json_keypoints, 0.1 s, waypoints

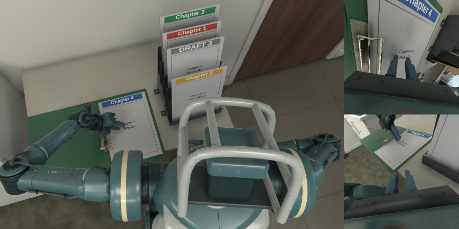R 254 19 82, 29 81 -50, 94 -34 -1, 20. L 352 291 32, 16 -59 -79, 21 -76 61, 20. Base. Camera -75 139 1235, 37 -5 -93, -2 -100 5
{"right": {"points": [219.9, -78.3, 142.3, 235.4, 26.2, 81.9, 273.1, 12.8, 81.6]}, "left": {"points": [333.2, 361.9, 127.5, 356.4, 275.9, 44.6, 347.8, 306.6, 20.1]}, "base": [0.0, 0.0, 0.000]}

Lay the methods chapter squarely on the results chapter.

{"right": {"points": [218.9, -77.9, 142.8, 235.3, 25.9, 81.6, 272.8, 12.1, 81.3]}, "left": {"points": [362.2, 347.9, 186.8, 396.9, 252.0, 120.5, 400.1, 280.8, 92.6]}, "base": [-0.3, 0.2, 0.000]}
